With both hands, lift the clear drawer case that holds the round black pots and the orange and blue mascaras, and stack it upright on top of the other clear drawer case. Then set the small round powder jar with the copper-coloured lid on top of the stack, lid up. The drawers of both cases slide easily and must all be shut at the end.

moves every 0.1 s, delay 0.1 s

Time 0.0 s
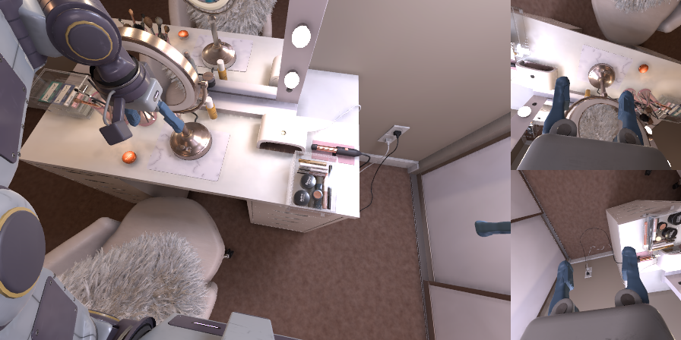C569 R602587255500600500401500517072e550528228 L452583305500600500401500517072e453529246

hold
R500497500 L500497500
R500492500e500492500 L500492500e500492500
R500487500e500486501 L500487500e501486500
R500487500e499485502 L500487500e502485500
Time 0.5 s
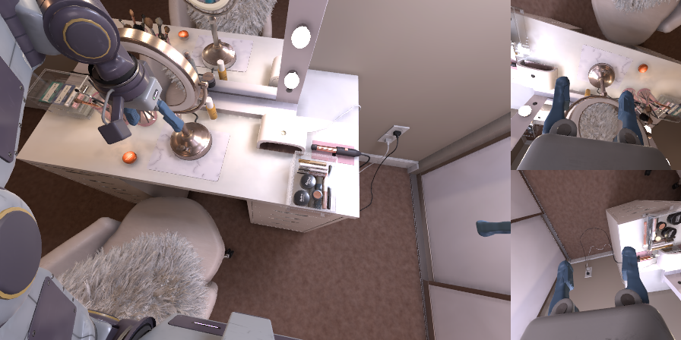C569 R602587255500600500401500517072e550528227 L452583305500600500401500517072e452530246

R500492500
L500497500
hold
hold
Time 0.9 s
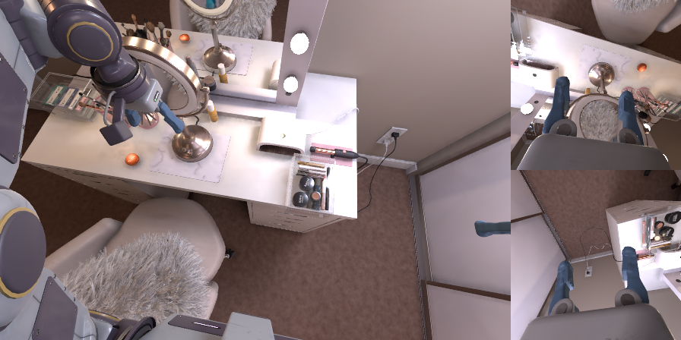C569 R602587255500600500401500517072e550528228 L452583305500600500401500517072e453529246

hold
hold
B499498503
B497494510
B493487519
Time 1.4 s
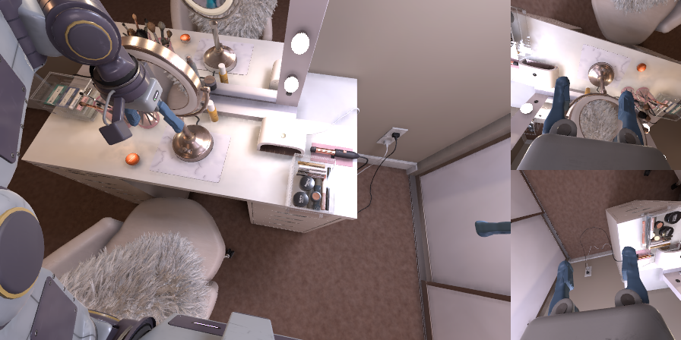C569 R602587255500600500401500517072e550528227 L451583305500600500401500517072e453529246

B490480529
B487473539
R501500500 B485468548
B482463556
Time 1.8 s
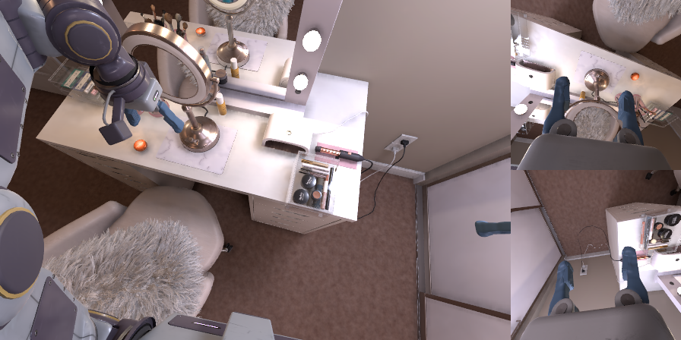C569 R602587255500600500401500517072e550528227 L451583305500600500401500517072e453529246

B480458563
B479453568
B478450573
B477448577
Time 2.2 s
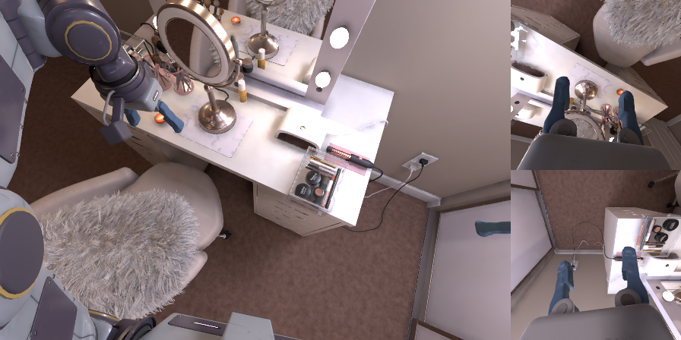C569 R602587255500600500401500517072e548528228 L451583305500600500401500517072e452529249

B476446580
B476445581
B476445580
B476446579
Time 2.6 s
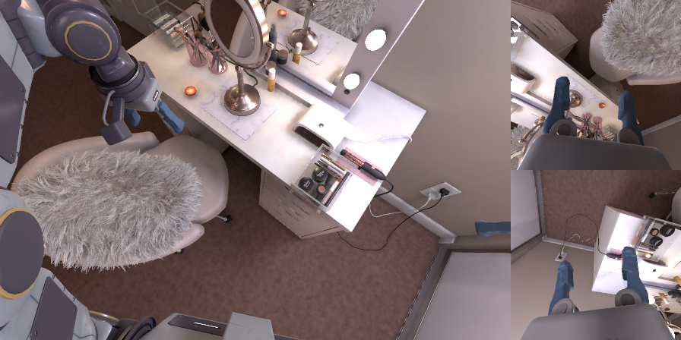C569 R602587255500600500401500517072e548528228 L452583305500600500401500517072e452529249

B477448577
B478451573
B479454568
B481458563
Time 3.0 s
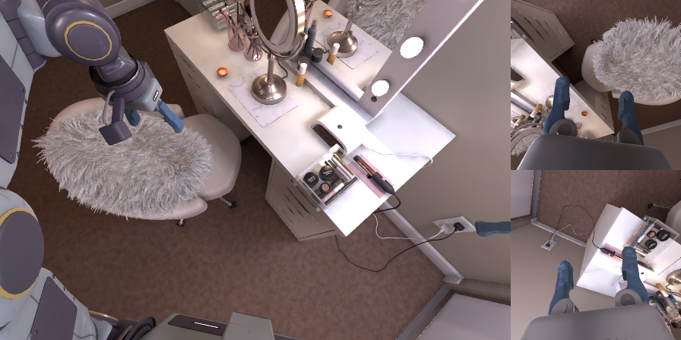C569 R602587255500600500401500517072e548528228 L452583305500600500401500517072e452529249

B483463556
B485468547
B487474539
B490480530
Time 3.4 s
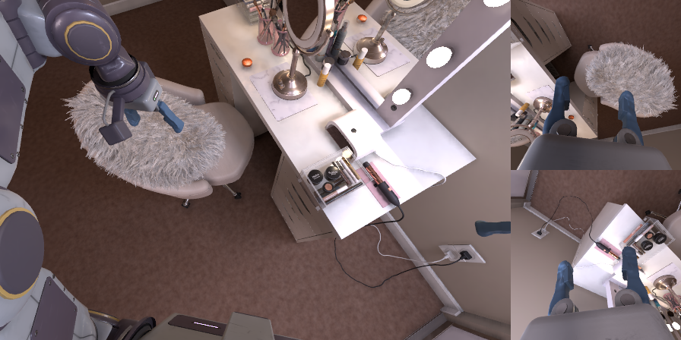C569 R602587255500600500401500517072e549528228 L452583305500600500401500517072e452529248

B493487520
B496494510
hold
hold
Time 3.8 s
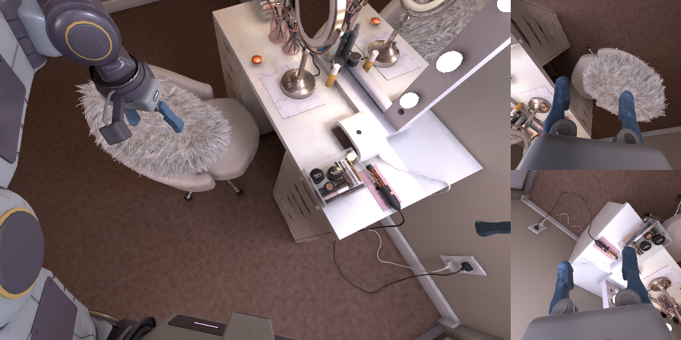C569 R602587255500600500401500517072e550528228 L452583305500600500401500517072e453529246

hold
hold
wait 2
Le497497496
Le493493490
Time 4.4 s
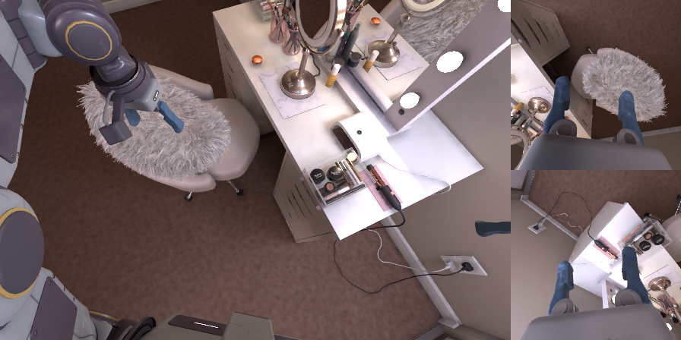C569 R602587255500600500401500517072e550528228 L452583305500600500401500517072e452529246

Le490491486
Le489490485
Le488491485
Le488492487
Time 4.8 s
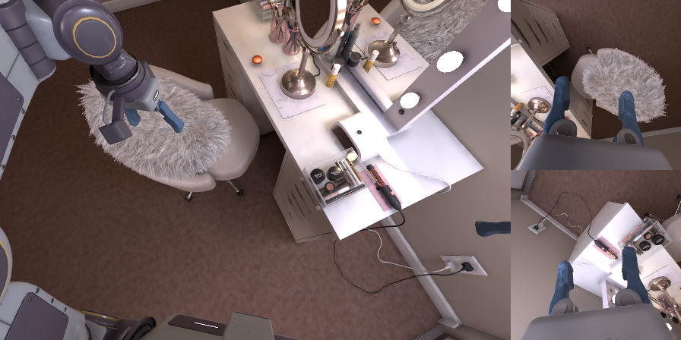C569 R602587255500600500401500517072e550528227 L452583305500600500401500517072e449527242

Le487494489
Le487495492
Le487497495
Le487498498
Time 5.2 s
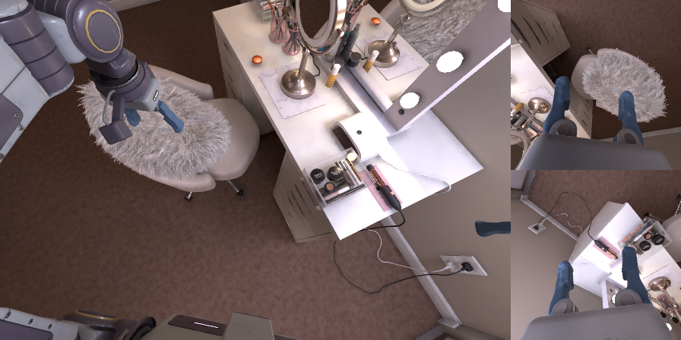C569 R602587255500600500401500517072e550528228 L451583305500600500401500517072e445524238

Le488500501
Le488501504
Le489503507
Le489504510
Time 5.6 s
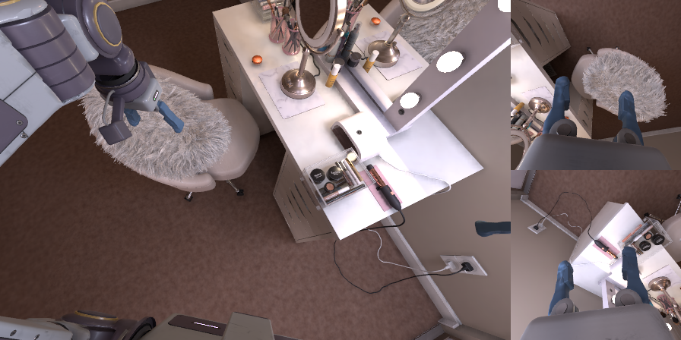C569 R602587255500600500401500517072e550528228 L452583305500600500402500517072e439524239

Le491506513
Le492507515
Le493508517
R499502503500501501500 L504503499500497499500e491509517
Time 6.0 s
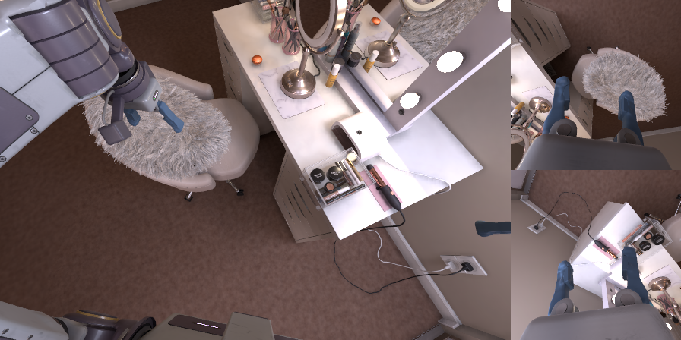C569 R602587255500600500401500517072e550528228 L452583305500600500402500517072e436526242

R498507508500504503500 L513508497499492496500e485509515
R497511513500506505500 L521513494499487493500e478510513
R497514517501508507500 L527516493499483490500e473512512
R496516519501508508500 L530517492500481488500
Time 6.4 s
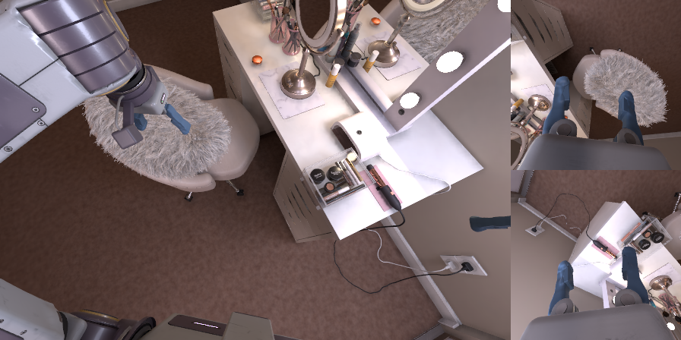C569 R601589258497600500402497521072e552528228 L455586304505600500401505509072e431529248

R496517520501509508500 L531518492500481488500
R495517520501509508500 L532517491500481487500
R495517520502509508500 L532517492500481487500
R496516520502509508500 L532517492500480487500
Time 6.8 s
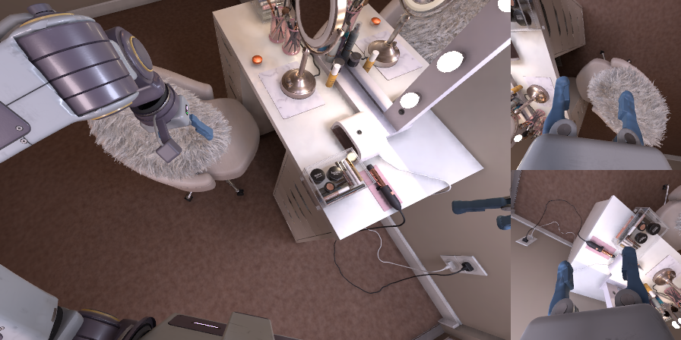C569 R600595265487599501406487531072e560530229 L466592301518598503403518487072e420534252

R496516520501509507500 L532517492499480487500
R496516521501509507500 L532517492499480487500
R496517521501509508500 L532518492499481487500
R496517521502509508500 L532518492500481487500
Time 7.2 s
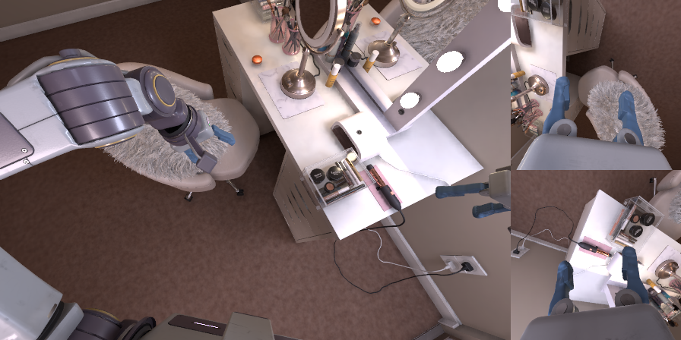C569 R598601272479598504411479541072e567533230 L478598298531595509413532463072e415541257

R496517520502509508500 L533518491500481487500
R496516521502509508500 L532518491500481487500
R496516521501510508500 L532518492499481487500
R496516521501510508500 L532518492499481487500
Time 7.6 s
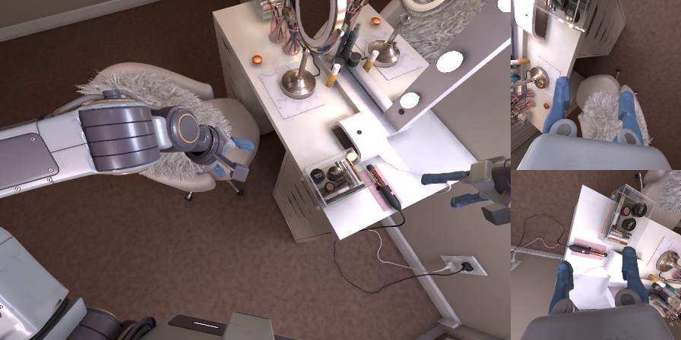C569 R596607279469595508419469550072e575537232 L489604295541589518429544445072e414546261

R496517521501509508500 L533518492500481487500
R496517521502509508500 L532518491500480487500
R496517521502509507500 L532518491500480487500
R496517521501509507500 L532518491500481487500
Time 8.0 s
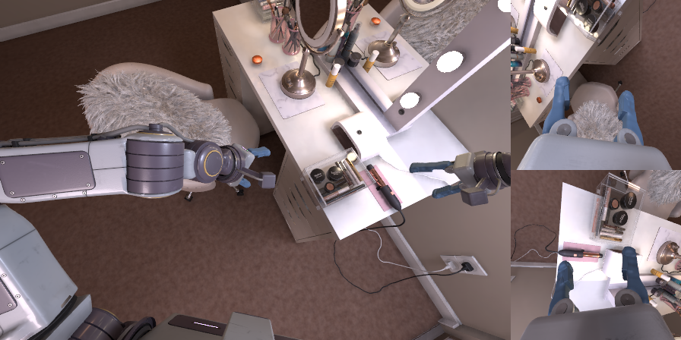C569 R595613287461591513429461559072e582544234 L501611293549582529452553430072e419548265

R496517521501509508500 L532519491500481487500
R497517521501510508500 L532519491499481487500
R497517521502510508500 L533519491499481487500
R496517522502509508500 L533519491500481487500
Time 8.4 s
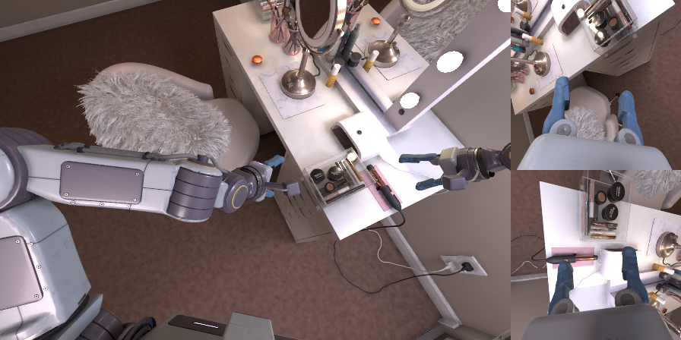C569 R593619295454587518440455566072e587551236 L512617290552575541479558421072e430550270

R496518522502509508500 L533519491500481487500
R496518522501509507500 L532520491500480488500
R496518522501509507500 L532520491500480488500
R497517521501509507500 L531519491500481488500e557521493
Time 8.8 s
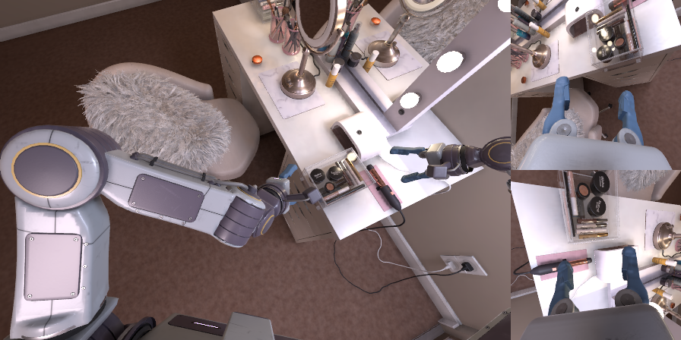C569 R592626303448582525454448572072e592562239 L525625287551566555510559420072e454555271

R497515519501508507500 L528516492500484489500e548524493
R498511515502506505500 L521513493500488492500e535521494
R499507509501504503500 Le521512495
L505504498500497498500
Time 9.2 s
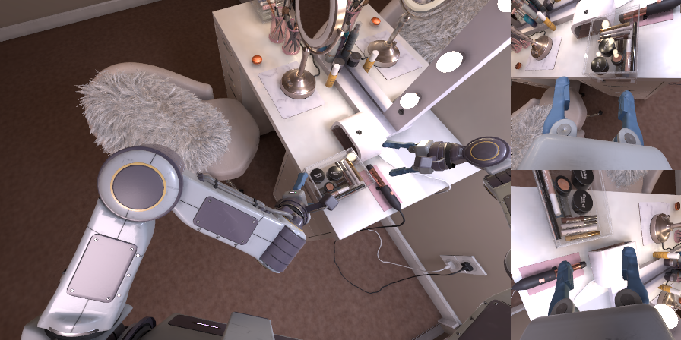C569 R591631309445578530464445575072e594569240 L533630285548561563531556423072e466561269

hold
hold
hold
R498509503 L501509503
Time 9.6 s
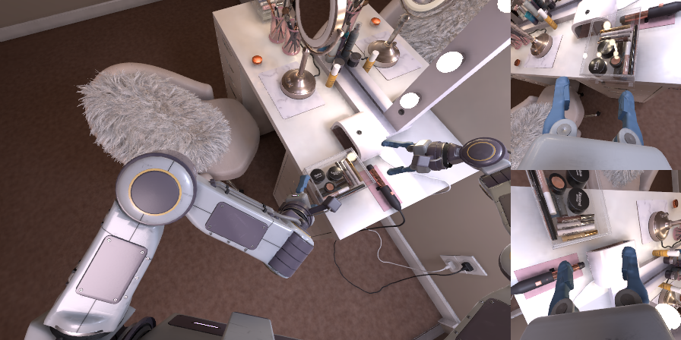C569 R591632310444577532466444576072e594570240 L535631285547560565534556424072e468563269

R496518506 L503518508
R494527509500499500500 L504527512
R493531510 L505531513500499500500
R493533509 L505533513
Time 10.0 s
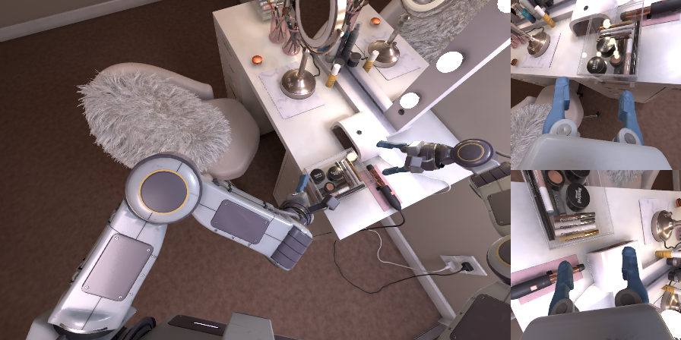C569 R590637312444577531466444576072e593575242 L536636287547560565534556424072e469566269

R493533508 L506533512e501531507
R493532505501500500500 L506532509e497534508
R493529502 L506529506e496534507
R494523499 L506523504e497527504
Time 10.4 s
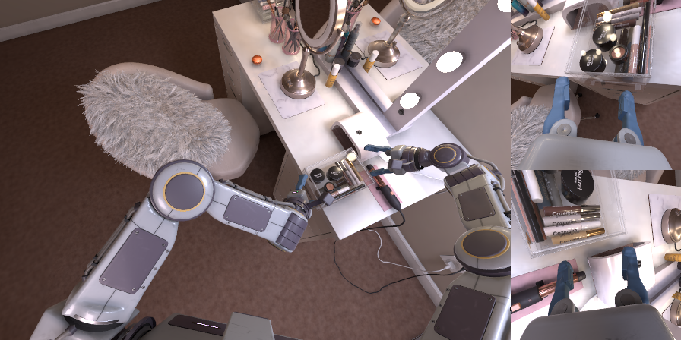C569 R587648315444577531465444575072e592585245 L538648291546560565534556424072e470576271

R494516497 L506516503e500518502
R494508497 L506509504e500511500
R493504497 L506504503e499509500
R494502497 L506502503
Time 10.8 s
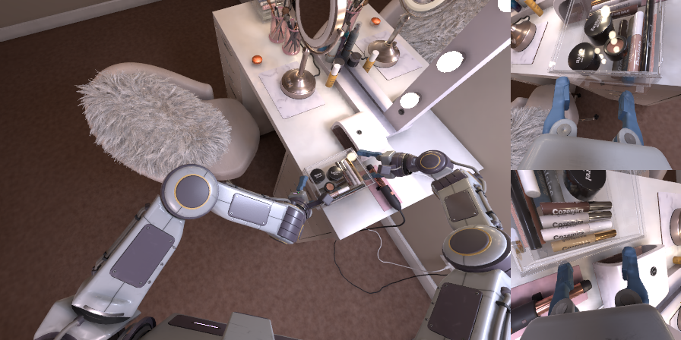C569 R585655314444577531465444575072e591588246 L540654293546560565534556425072e470584272

R494501497 L506501503
L506501503
hold
hold
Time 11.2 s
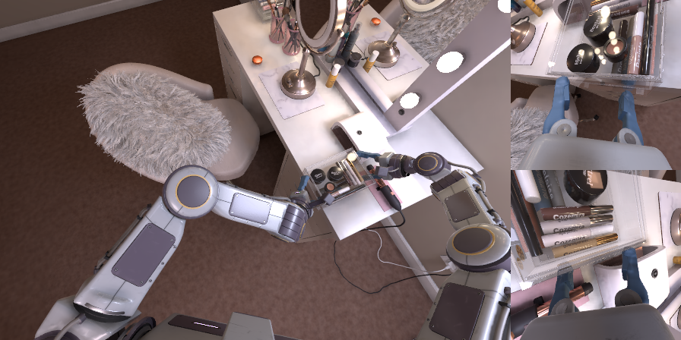C569 R584655314445577532466444575072e591585246 L541655293546560565534556425072e470585272

R494497497 L506498502
R494493497500498501500 L505493502501500500500
R494488498501498501500 L505487503502500500500
R492484499 L504482504502501500500
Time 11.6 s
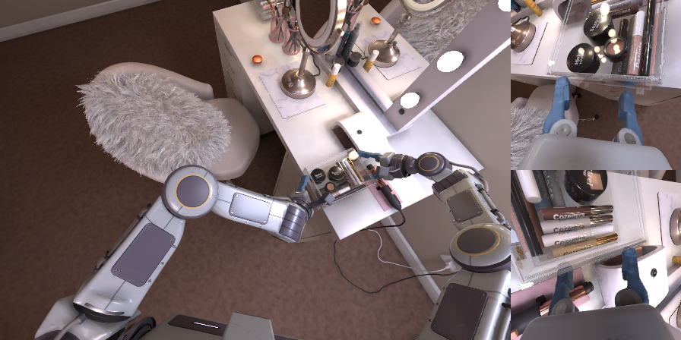C569 R584654313445577533466443575072e591584246 L541654293546560566534556425072e470585272

R489482499501499502500 L500481505502502500500
R486482497501500502500 L496481505502503500500
R483483496501501501500 L493482505502503500500
R482483496500501501500 L491483505501504500500
